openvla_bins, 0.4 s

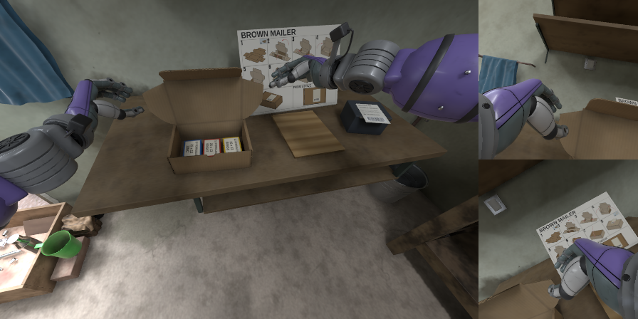R 100 -218 490, -83 15 54, 29 -71 65, 36, tips 15 21 124, 21 72 126, 4 72 125, -12 73 122. L -252 -138 419, 43 -25 87, 57 82 -5, 37, tips 15 -21 125, 21 -73 125, 4 -73 125, -12 -72 122. Base. Camera 1247, 0 -67 -74

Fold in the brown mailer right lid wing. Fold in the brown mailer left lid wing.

128 128 128 128 128 128 96 128 128 128 128 128 128 128 128 128 128 128 128 106 118 144 90 169 116 97 128 128 128 128 128 128 128 128 128 128 128 128 128 128 128
